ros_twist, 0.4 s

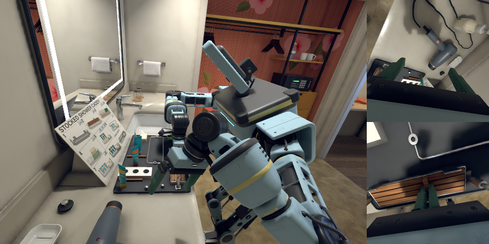R 393 1 42, 0 0 -100, -6 -100 0, 7. L 461 357 207, 41 0 -91, 85 37 38, 110. Base. Camera 509 704 567, -17 -90 -41, -99 15 8

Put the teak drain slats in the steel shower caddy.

right_twist: {linear: {x: -0.001, y: 0.000, z: -0.025}, angular: {x: 0.00, y: 0.00, z: 0.00}}
right_gripper: {position: 0.000}
left_twist: {linear: {x: 0.000, y: 0.000, z: 0.000}, angular: {x: 0.00, y: 0.00, z: 0.00}}
left_gripper: {position: 0.110}
cmd_vel: {linear: {x: 0.000, y: 0.000}, angular: {z: 0.000}}
